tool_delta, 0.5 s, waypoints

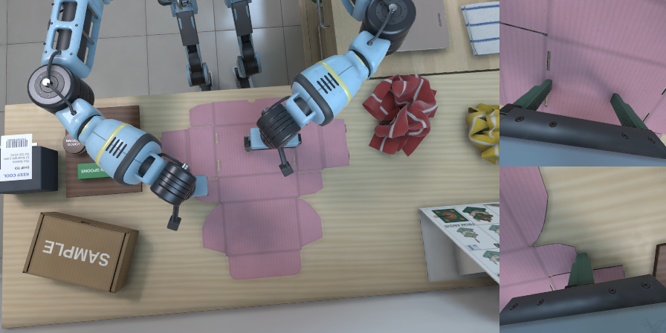R -144 848 43, -1 100 -1, -100 -1 -8, 0. L 71 845 161, 0 100 0, -100 0 -7, 110. Base. Camera 860, 2 99 12, 100 -2 0

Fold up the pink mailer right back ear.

R503487466511501500500 L500500517498499500500 B500500500
